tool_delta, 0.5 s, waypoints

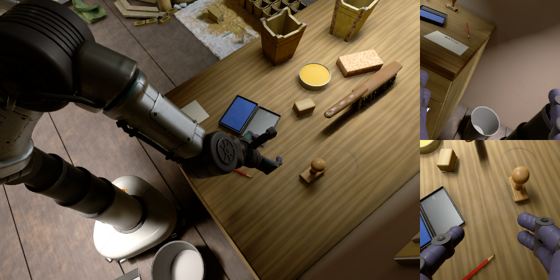R 65 452 200, 58 73 35, 46 6 -89, 39, tips 0 -25 96, 8 25 96, -8 25 96. L -445 473 545, 68 19 -70, -63 -33 -70, 83, tips 0 50 96, 8 -49 97, -8 -49 97. Camera 628, -9 89 45, 99 10 0

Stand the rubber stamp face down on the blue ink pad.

R520552592490517500518t500490500i500508500m500508500 L500500500
